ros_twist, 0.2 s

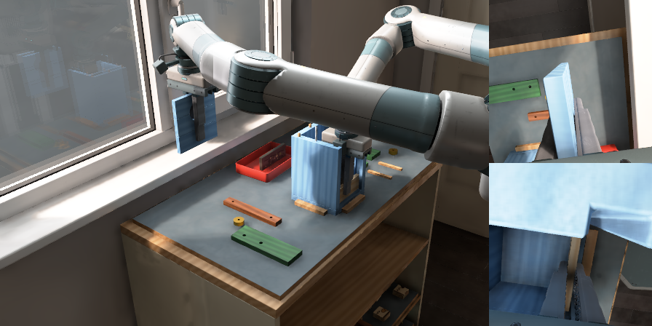R 499 -76 66, 1 1 -100, -99 10 0, 11. L 776 203 280, 0 0 -100, 99 -11 0, 11. Base. Camera -33 1121 816, 52 -72 -45, -82 -57 -4

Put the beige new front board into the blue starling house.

right_twist: {linear: {x: 0.000, y: 0.000, z: 0.000}, angular: {x: 0.00, y: 0.00, z: 0.00}}
right_gripper: {position: 0.025}
left_twist: {linear: {x: 0.000, y: 0.000, z: 0.000}, angular: {x: 0.00, y: 0.00, z: 0.00}}
left_gripper: {position: 0.000}
cmd_vel: {linear: {x: 0.000, y: 0.000}, angular: {z: 0.00}}
